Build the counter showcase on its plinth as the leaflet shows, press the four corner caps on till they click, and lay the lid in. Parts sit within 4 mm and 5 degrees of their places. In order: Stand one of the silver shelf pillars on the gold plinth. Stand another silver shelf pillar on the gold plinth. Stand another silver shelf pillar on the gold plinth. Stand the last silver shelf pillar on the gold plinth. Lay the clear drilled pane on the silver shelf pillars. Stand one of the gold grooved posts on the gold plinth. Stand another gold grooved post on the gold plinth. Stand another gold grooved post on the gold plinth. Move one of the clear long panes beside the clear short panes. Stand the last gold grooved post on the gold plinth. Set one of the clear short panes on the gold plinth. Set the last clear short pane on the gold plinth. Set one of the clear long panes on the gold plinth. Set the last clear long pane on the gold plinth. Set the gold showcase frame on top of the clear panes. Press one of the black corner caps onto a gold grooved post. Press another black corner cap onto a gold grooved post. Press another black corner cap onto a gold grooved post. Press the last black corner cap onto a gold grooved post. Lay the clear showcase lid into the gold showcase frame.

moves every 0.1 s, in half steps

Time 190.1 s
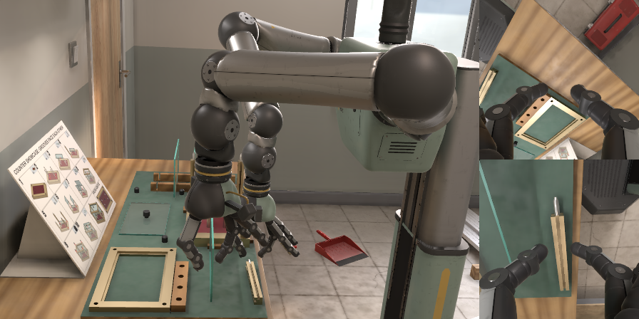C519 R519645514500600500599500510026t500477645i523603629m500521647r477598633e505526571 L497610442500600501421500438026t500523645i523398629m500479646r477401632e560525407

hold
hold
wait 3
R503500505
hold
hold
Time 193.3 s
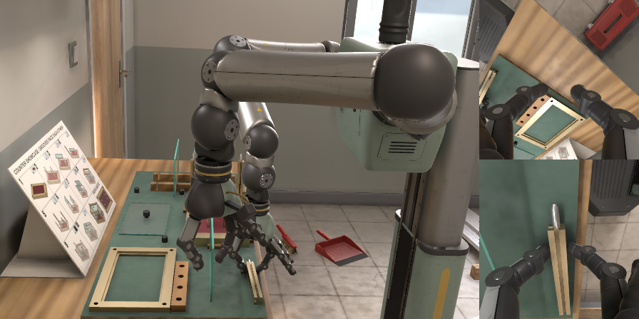C519 R519656514499600499599501511014t500483645i523596635m500514646r477594637e502540572 L497610442500600501421500438026t500523645i523398629m500479646r477401632e560525407

Ri500493505r500495503
R502494501
R503476497
R502454492i500496503r500495503
R504440487i500495503r500494503
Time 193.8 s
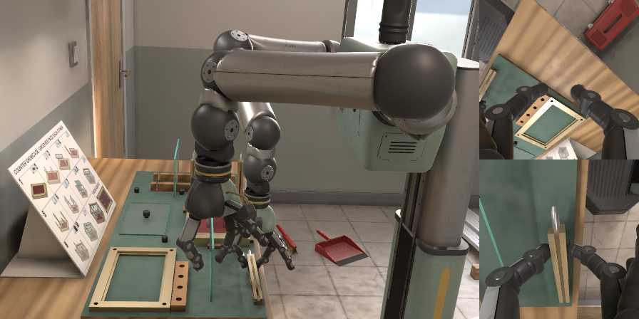C519 R519650512499600499599501511014t500483645i523589640m500514646r477587641e503537572 L497610442500600501421500438026t500523645i523398629m500479646r477401632e560525407

R504436485502500501500
R505434483504500499500i500500499r500496502
R504434478506500500500i500499500r500496502
R505436476508500500500i500498501
R505440474510500501500i500495503
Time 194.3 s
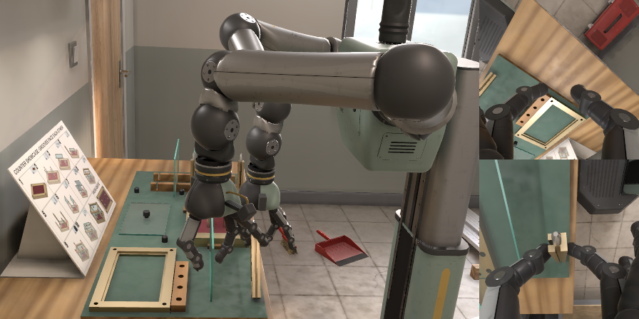C519 R520632506499600504599501511014t500483645i523584642m500514646r477580644e506527568 L497610442500600500421500438026t500523645i523398629m500479646r477401632e560525407

R505446474510500501500
R504452478508500502500
R503464484506500502500
R503476490504500501500e519484478
R502488499502500501500e512488487
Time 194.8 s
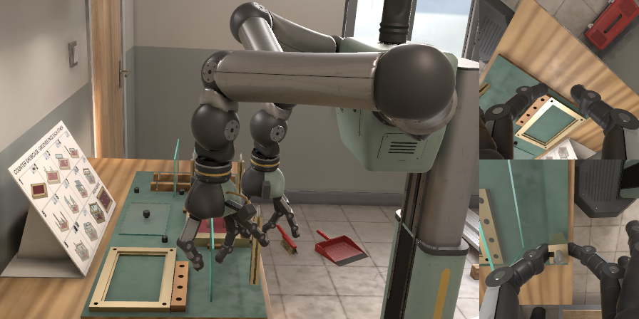C519 R521623501498599511599501511014t500483645i523581644m500514646r477580644e512520561 L497610442500600500421500438026t500523645i523398629m500479646r477401632e560525407

hold
R501498502
hold
R501494502500502500500t500508497i500501499m500488496r500501499
R501470502500510500500t500514494i500502499m500480491r500503499
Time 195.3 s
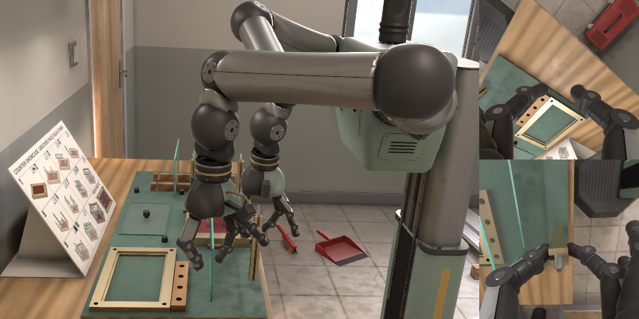C519 R521622501498599511600501509013t500483645i523581644m500514646r477580644e513519560 L497610442500600501421500438026t500523645i523398629m500479646r477401632e560525407

R501440502500520500500t500519491i500501499m500472486r500501499e513462506
R501416502501530502500i500498500r500499500e525438507
R501402502501534502500i500498501r500497501e537424509
R502398501502536501500i500497501r500498501e540426512
R499398502502538501500r500498501e540432512
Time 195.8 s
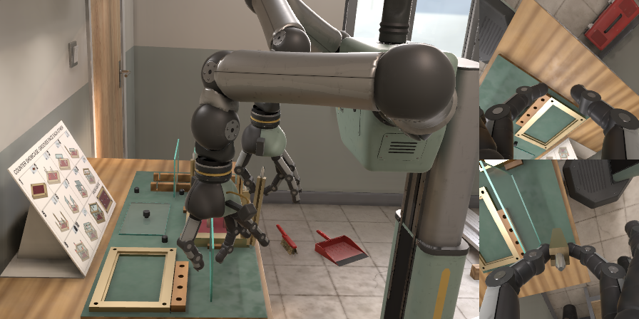C519 R520598501501599512598502480012t500484644i523579644m500514646r477579644e520503564 L497610442500600501421500438026t500523645i523398629m500479646r477401632e560525407

R496414505500536500500e534446512
R493430510500536500500e528460512
R487454517502538501500e516476511
R481474522502538501500e509482511
R478488525502536501500e505488512
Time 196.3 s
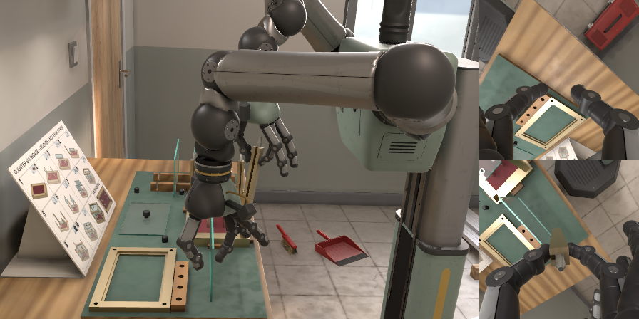C519 R516584505505599512584503447012t500484644i523578645m500514646r477578645e526492569 L497610442500600501421500438026t500523645i523398629m500479646r477401632e560525407

R476496526502536501500e494498513
R476498526502536501500
R475498528502536501500
R477498529503536503500e494500515
R478498527503538503500e499496512
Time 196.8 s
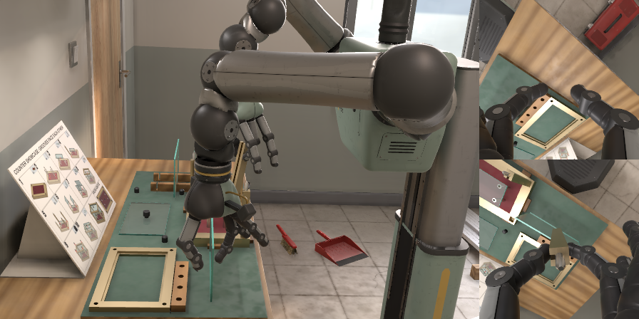C519 R509584511508599513561505421012t500484644i523578645m500514646r477578645e523492574 L497610442500600500421500438026t500523645i523398629m500479646r477401632e560525407

R478498527502536501500e492502514
R478498527502536501500e484508518
R475498528502538501500e489506518
R475498528502536501500e497498516
R476498526501536502500e496498515
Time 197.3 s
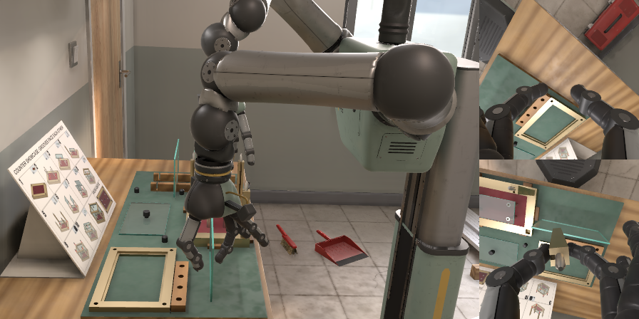C519 R502584518512599511530507405012t500484644i523578645m500514646r477578645e520492580 L497610442500600500421500438026t500523645i523398629m500479646r477401632e560525407

R478498527501536502500e489504518
R478498527502538501500
R476498526502536501500
R475498528502536501500e496502515
R477498529502536499500e500498515
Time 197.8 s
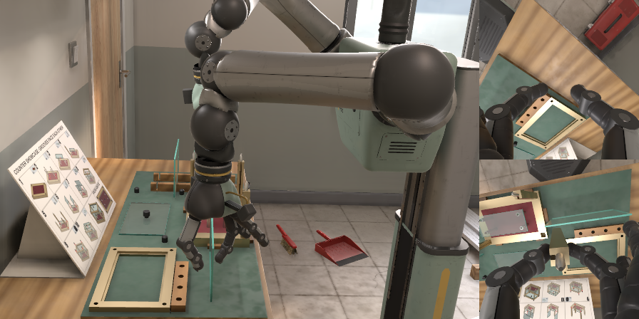C519 R494584525515599508495509401012t500484644i523578645m500514646r477578645e518493586 L497610442500600501421500438026t500523645i523398629m500479646r477401632e560525407

R480496527502536499500e494504515
R478498527502538501500e486510519
R476498526502536501500
R475498528501536498500
R477500529501536498500e495504517
